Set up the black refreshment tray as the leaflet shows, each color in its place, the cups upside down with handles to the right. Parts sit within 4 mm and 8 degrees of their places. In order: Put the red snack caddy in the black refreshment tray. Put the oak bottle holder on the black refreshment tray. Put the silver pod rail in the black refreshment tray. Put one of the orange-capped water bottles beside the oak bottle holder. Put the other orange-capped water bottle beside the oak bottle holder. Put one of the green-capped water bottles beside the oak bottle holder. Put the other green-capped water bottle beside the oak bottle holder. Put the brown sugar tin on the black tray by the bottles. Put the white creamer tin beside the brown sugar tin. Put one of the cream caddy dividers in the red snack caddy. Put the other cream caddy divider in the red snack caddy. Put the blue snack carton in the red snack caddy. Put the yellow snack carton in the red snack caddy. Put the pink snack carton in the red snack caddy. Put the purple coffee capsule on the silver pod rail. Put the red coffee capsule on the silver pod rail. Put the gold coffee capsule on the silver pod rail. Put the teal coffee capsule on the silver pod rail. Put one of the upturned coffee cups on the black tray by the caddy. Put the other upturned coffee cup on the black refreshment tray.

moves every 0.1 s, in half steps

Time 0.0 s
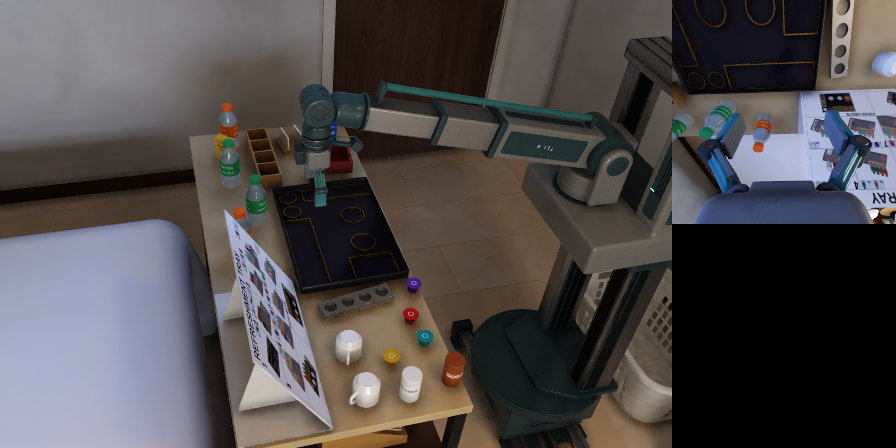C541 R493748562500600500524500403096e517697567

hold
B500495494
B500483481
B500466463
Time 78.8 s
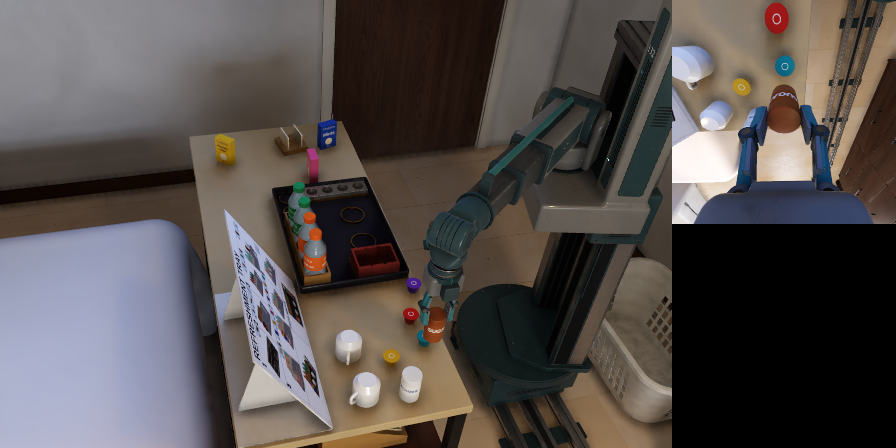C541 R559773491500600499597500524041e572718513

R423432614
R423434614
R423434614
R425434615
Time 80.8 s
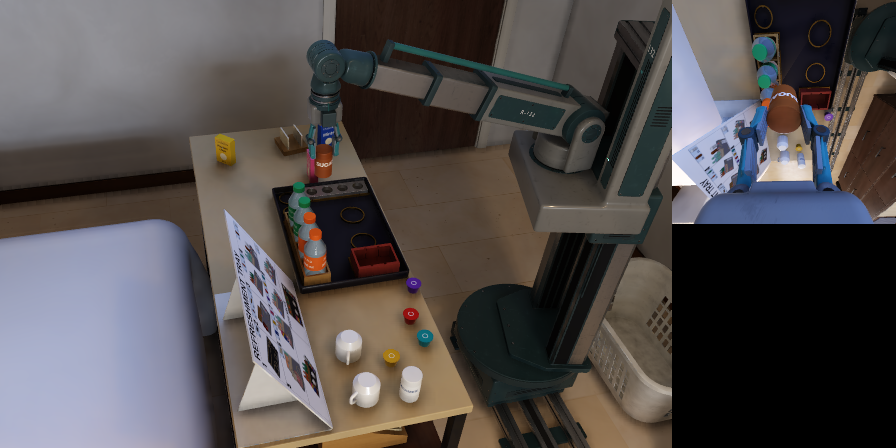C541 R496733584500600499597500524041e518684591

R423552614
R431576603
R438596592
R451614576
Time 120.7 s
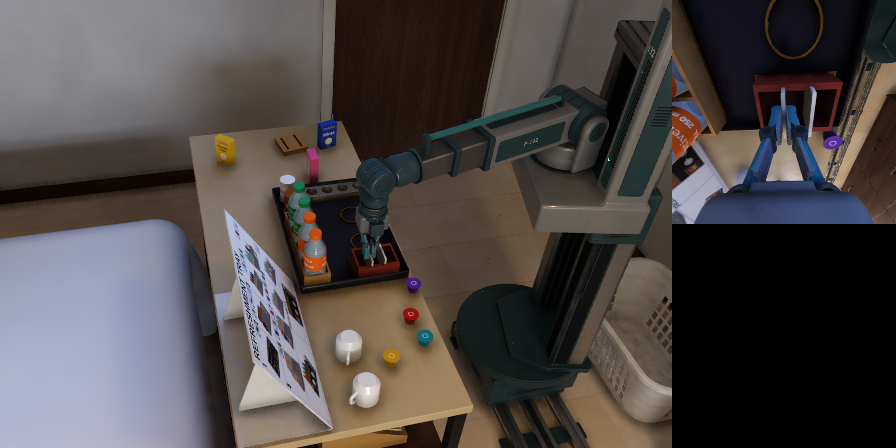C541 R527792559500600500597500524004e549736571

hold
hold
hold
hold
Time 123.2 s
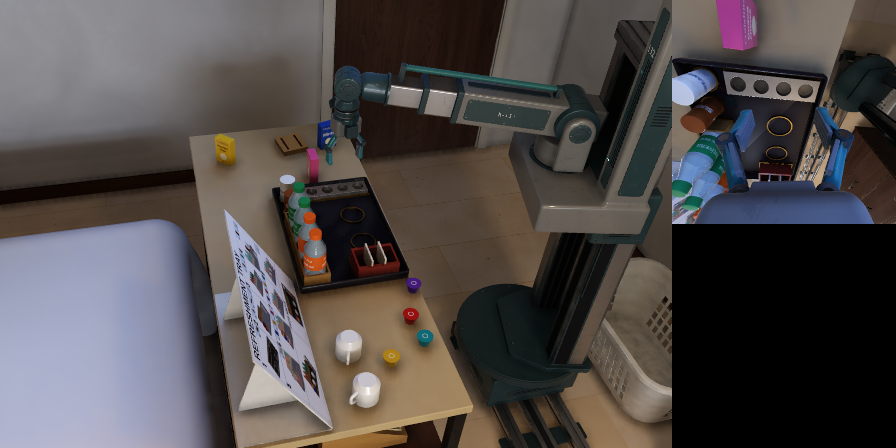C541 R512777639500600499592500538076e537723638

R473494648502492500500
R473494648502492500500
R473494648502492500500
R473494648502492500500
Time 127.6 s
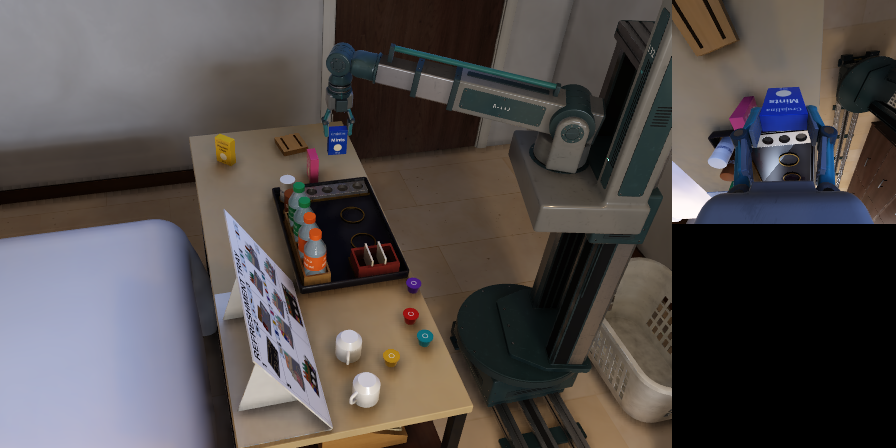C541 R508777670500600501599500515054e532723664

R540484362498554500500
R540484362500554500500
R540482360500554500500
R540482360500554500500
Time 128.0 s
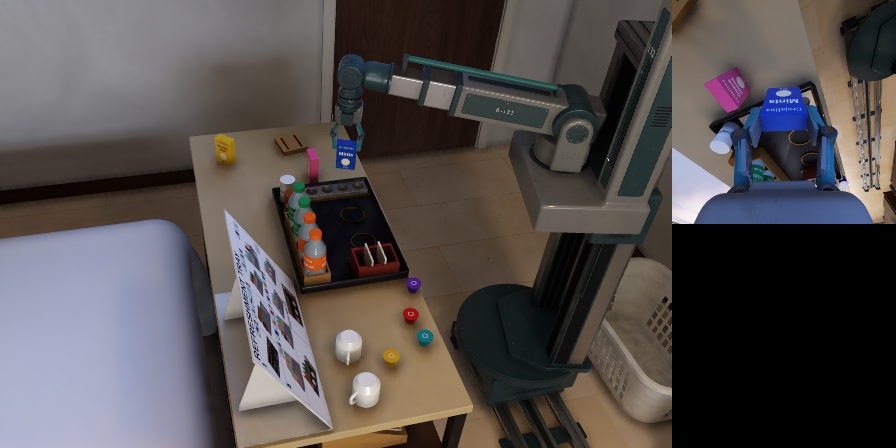C541 R515774646500600501599500483054e539721646

R540484362498554500500
R540484362498554500500
R538484362498556500500
R538482360498556500500
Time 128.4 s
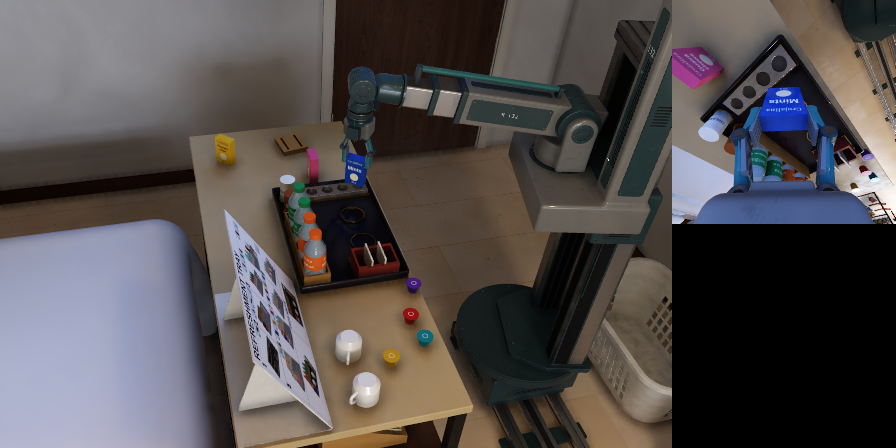C541 R521772625500600501589500455054e545719628

R540482360498554500500
R540484362498554500500
R540484362498554500500
R538484362498554500500
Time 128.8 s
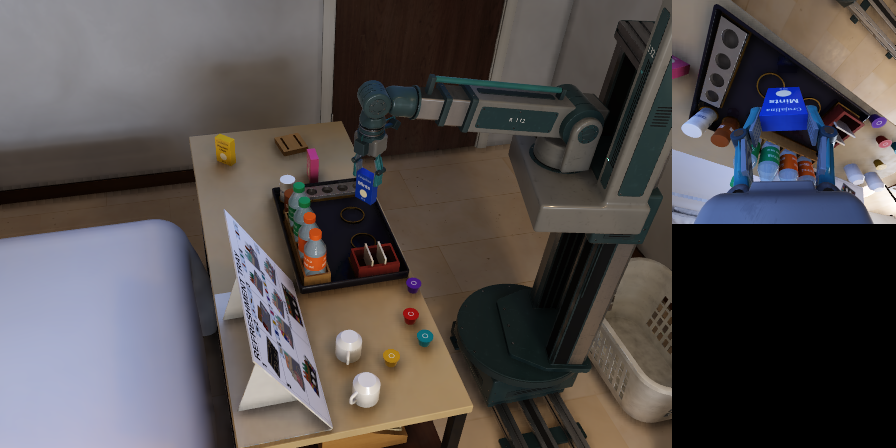C541 R528769603500600500573500431054e551717611

R538482362500554500500
R540484362500554500500
R540486360498554500500
R540492362498554500500
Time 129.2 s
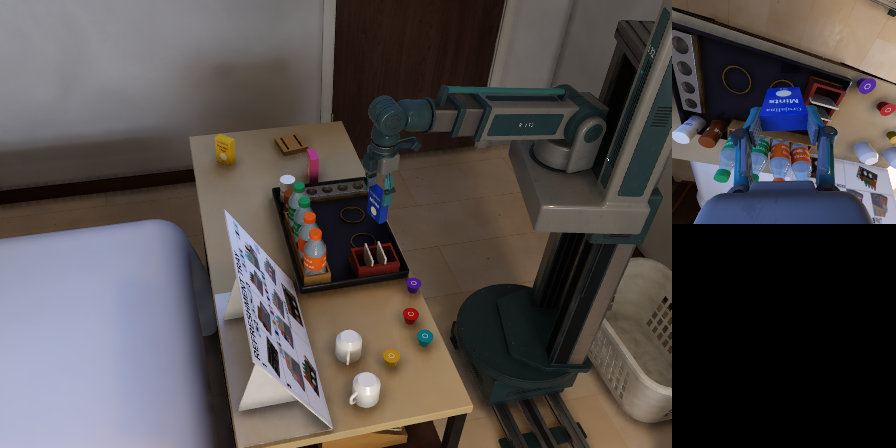C541 R533767585500600501553501415054e556715593

R537498366498554500500
R533514383498546500500
R526526405498538500500
R517532440498524500500
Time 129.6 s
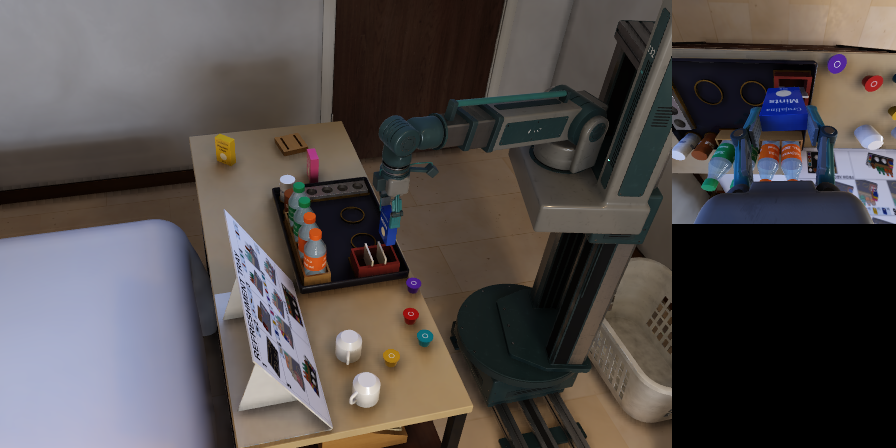C541 R539769564500600500528501404054e560716577

R509526467
R504516486
hold
hold
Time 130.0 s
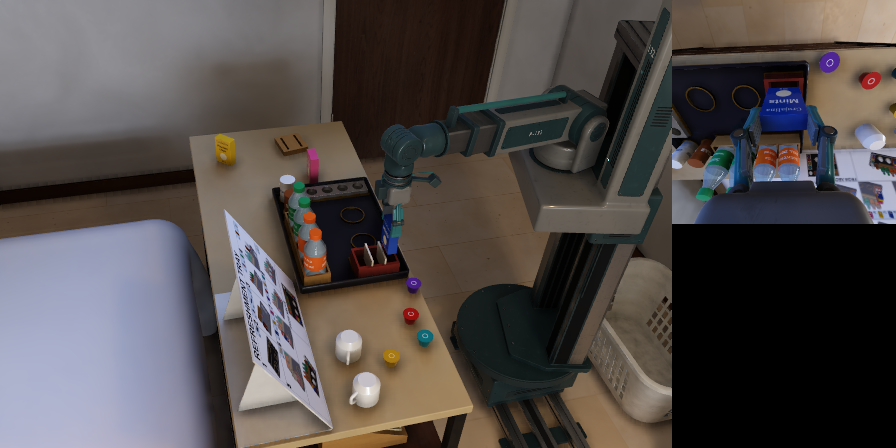C541 R540771561500600500524500403054e561718574

hold
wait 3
R500504500500502498500
R500508500
R500514500
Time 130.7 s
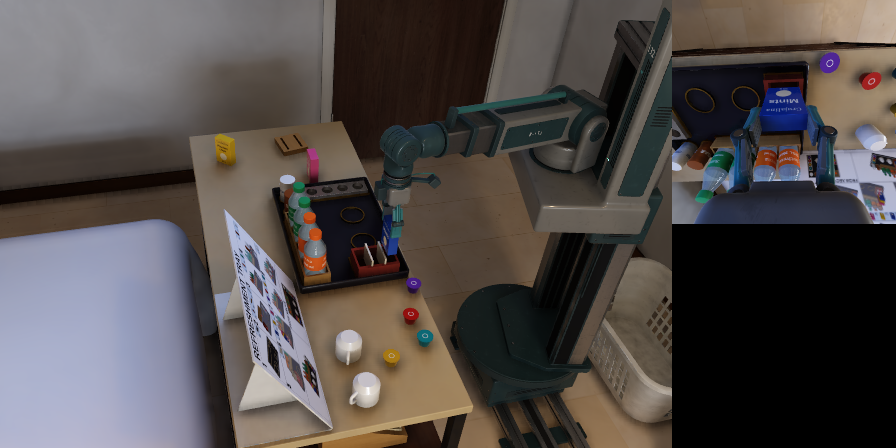C541 R540772561500600500524500403054e561719574

R500520500
R500528500
R500538500
R500544500
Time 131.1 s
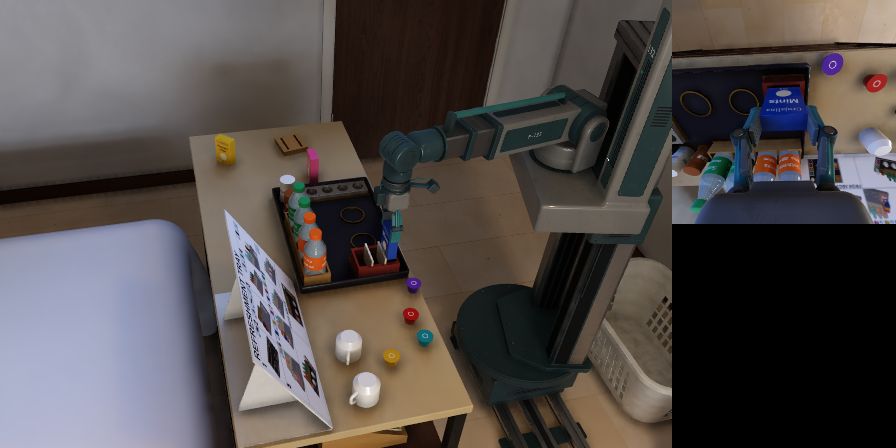C541 R540777561501600500523500403054e561722574

R500548500
R502548500
R502546500
R500536500
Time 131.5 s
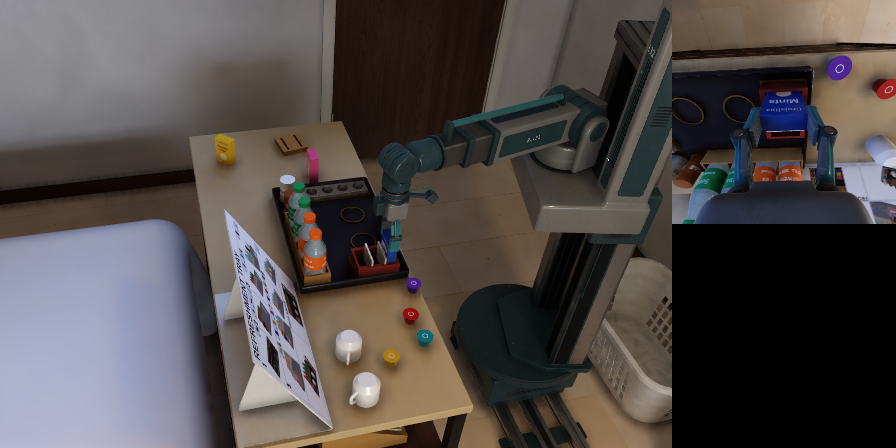C541 R540784561501600500523500403054e561728574

R500524500
hold
hold
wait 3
R500502500500500500514
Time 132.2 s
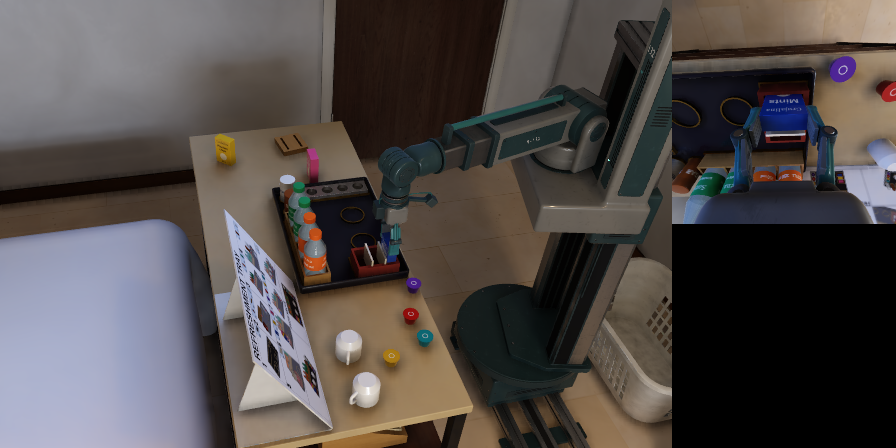C541 R540786561500600500523500403054e561731574

hold
hold
hold
hold
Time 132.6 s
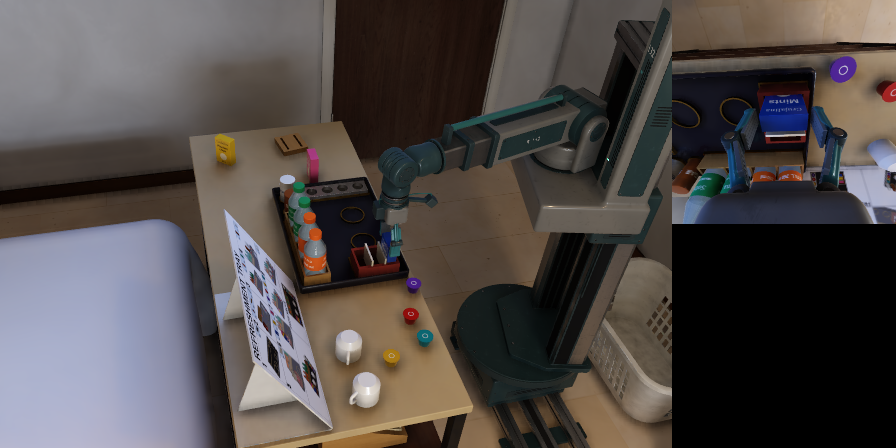C541 R540786561500600500523500403068e561731574

hold
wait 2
R500482500
R497462504500500500508
R481438520500496500500
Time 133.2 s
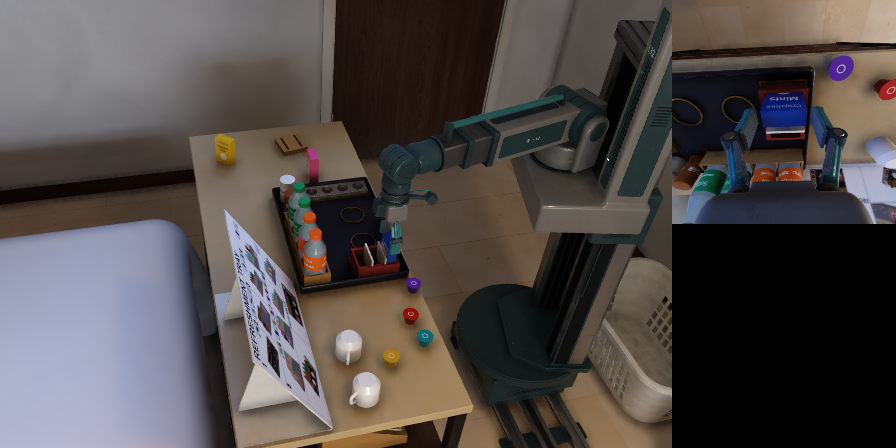C541 R540783562500600500523500403071e561729574

R460426539500492500500
R434436563500486500500
R415454583500482500500
R404476595500480500500
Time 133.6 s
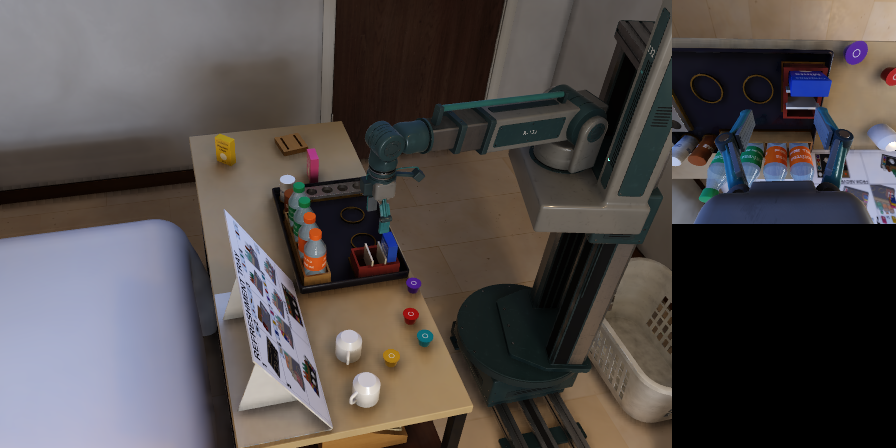C541 R530774571500600500530499405076e554721580

R397490600500480500500
R394498604502480500500
R392500604502478502500
R392502604502478502500
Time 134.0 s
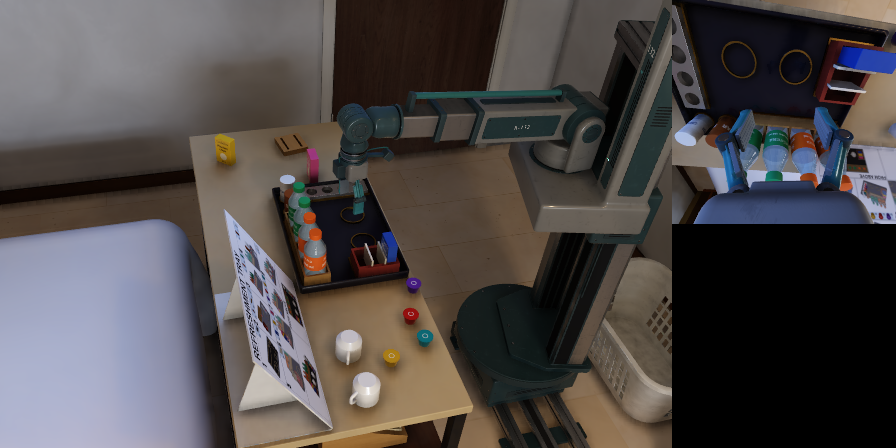C541 R514773587500600500541499409076e539719593

R394502604500478502500
R394502604500478500500
R394502606502478500500
R394500604502478500500
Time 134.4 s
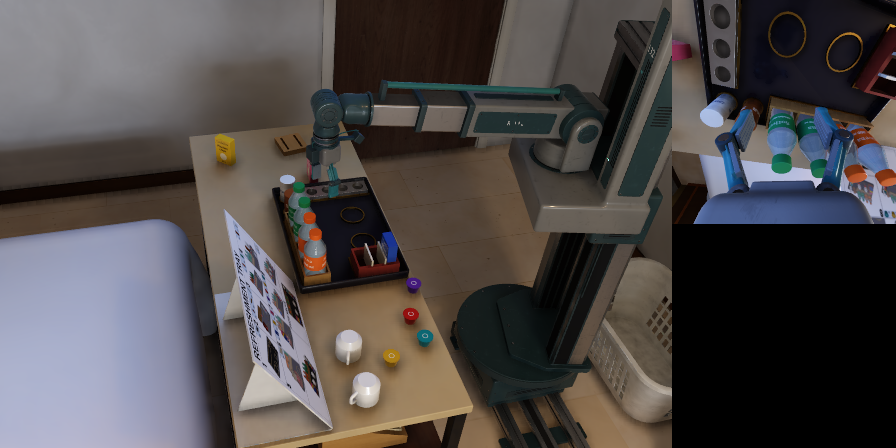C541 R497773603500600499551499414076e523720606

R394500604502478500500
R394500604500480500500
R394500604500480500500
R394502604500480502500
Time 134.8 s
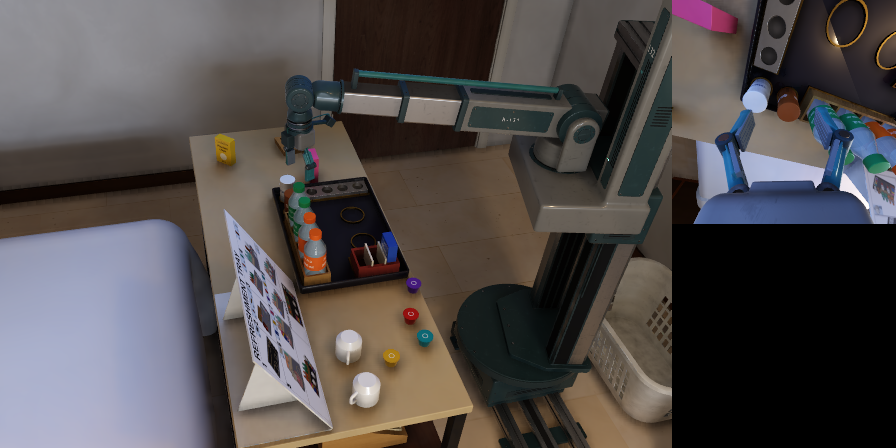C541 R481773619501600499561499421076e507719619

R394502604502478502500
R394502606502478502500
R392500604502478500500
R392500604500478500500
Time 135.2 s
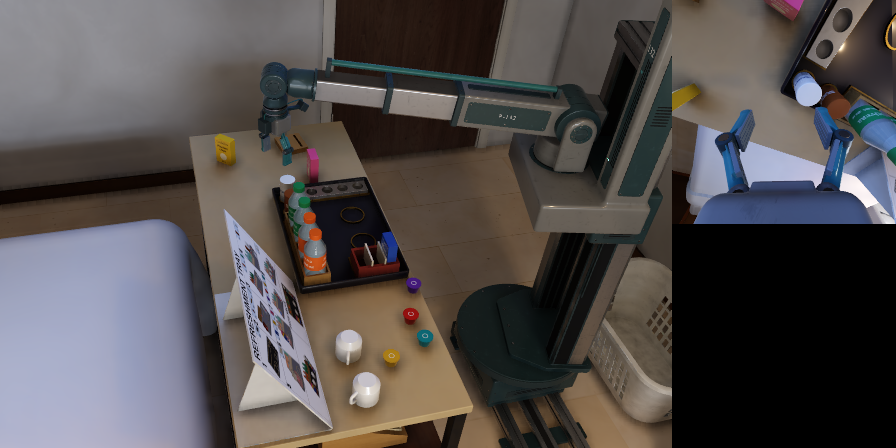C541 R466774633500600500569500427076e491719633

R392502604500478500500
R394502604500478500500
R394502604500478500500
R394502606502478502500
